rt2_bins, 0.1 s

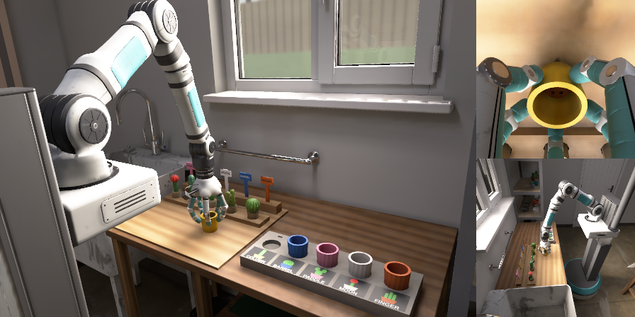R 526 98 828, 0 0 -100, 81 58 0, 55, tips 0 -34 147, 34 -11 147, 21 30 147, -21 30 147, -32 -10 147. Base. Camera -286 -651 1383, 76 57 -31, 58 -81 -7

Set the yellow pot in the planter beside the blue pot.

0 128 128 128 128 128 128 194 128 131 126 123 130 126 125 124 126 131 124 126 132 129 126 128 128 128
